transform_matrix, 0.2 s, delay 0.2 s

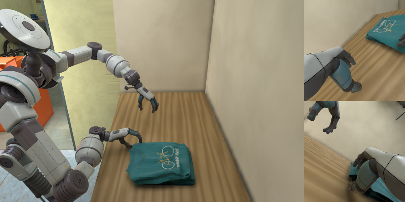R 584 46 51, 69 1 -73, 73 1 69, 62, tips 21 17 153, 30 99 155, 6 99 155. L 659 296 149, 0 0 -100, -94 34 0, 72, tips 21 -12 153, 30 -104 155, 6 -104 155. Base. Camera 709 -1120 994, -1 88 -48, 100 0 -1
right matrix: -0.010 0.727 0.687 0.584 1.000 0.008 0.006 0.046 -0.001 0.687 -0.727 0.051; gripper: 0.062; thumb: 0.021 0.017 0.153; index: 0.030 0.099 0.155; middle: 0.006 0.099 0.155
left matrix: -0.337 -0.942 -0.004 0.659 -0.942 0.337 0.002 0.296 -0.001 0.004 -1.000 0.149; gripper: 0.072; thumb: 0.021 -0.012 0.153; index: 0.030 -0.104 0.155; middle: 0.006 -0.104 0.155
base: 0.000 0.000 0.000

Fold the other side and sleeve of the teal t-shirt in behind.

right matrix: -0.011 0.728 0.686 0.616 1.000 0.007 0.008 0.046 0.001 0.686 -0.728 0.049
left thumb: 0.021 -0.011 0.153
